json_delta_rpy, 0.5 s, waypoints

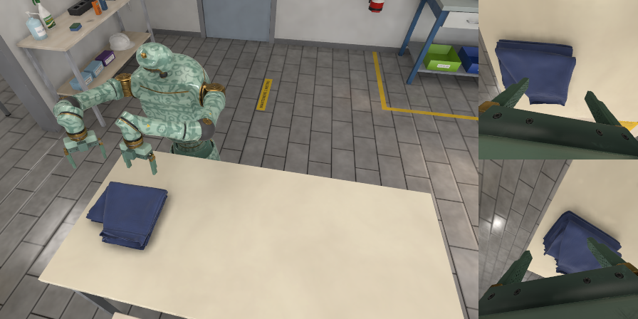R 606 -162 241, 14 0 -99, -70 70 -10, 108. L 601 72 242, 17 0 -99, 11 99 2, 110. Base. Camera 1216 640 1106, -64 -17 -75, -22 97 -3

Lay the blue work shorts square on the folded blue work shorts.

{"done": true}
